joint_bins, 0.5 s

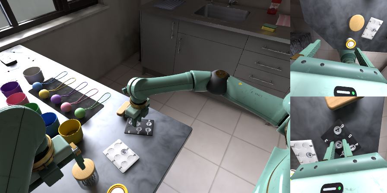R joints 105 9 -97 59 121 -97 72, 642 -55 41, 10 2 -99, 14 -99 -1, 25. L joints 130 51 -95 87 159 -136 90, 528 314 239, -1 -1 -100, 0 -100 1, 110. Torso joints 229. Camera 248 306 689, 50 -53 -68, -73 -68 -1

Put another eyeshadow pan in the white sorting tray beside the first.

124 84 140 106 126 119 88 50 128 128 128 128 128 128 128 255 128
